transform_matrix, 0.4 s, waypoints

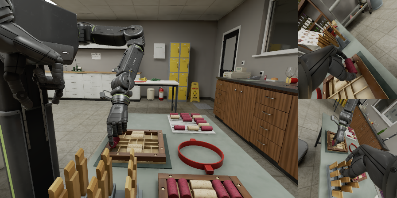R 452 -301 242, 0 0 -100, 34 94 0, 15, tips 12 20 104, 13 60 105, 5 36 62, -9 34 55, -18 32 50. L 443 -74 62, -1 0 -100, -32 95 0, 29, tips 13 -10 104, 12 -67 105, 6 -38 53, -9 -36 47, -18 -35 43. Base. Camera 709 -477 301, -33 92 -21, 94 34 2
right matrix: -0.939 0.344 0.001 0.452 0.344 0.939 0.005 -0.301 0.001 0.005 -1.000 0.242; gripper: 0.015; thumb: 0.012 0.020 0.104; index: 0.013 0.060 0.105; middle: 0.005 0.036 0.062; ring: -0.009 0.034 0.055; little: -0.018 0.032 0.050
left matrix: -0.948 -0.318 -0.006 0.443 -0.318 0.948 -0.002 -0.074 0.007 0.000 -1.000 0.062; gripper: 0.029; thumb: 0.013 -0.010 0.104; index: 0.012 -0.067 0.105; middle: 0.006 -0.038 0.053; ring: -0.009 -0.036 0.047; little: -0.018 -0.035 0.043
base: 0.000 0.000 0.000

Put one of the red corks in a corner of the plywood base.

right matrix: -0.939 0.344 0.001 0.452 0.344 0.939 0.004 -0.301 0.001 0.004 -1.000 0.242; thumb: 0.013 0.020 0.104; little: -0.017 0.033 0.049
left matrix: -0.947 -0.322 -0.006 0.442 -0.322 0.947 -0.002 -0.073 0.007 0.000 -1.000 0.044; gripper: 0.016; thumb: 0.013 -0.012 0.104; index: 0.012 -0.065 0.105; middle: 0.006 -0.037 0.053; ring: -0.009 -0.036 0.046
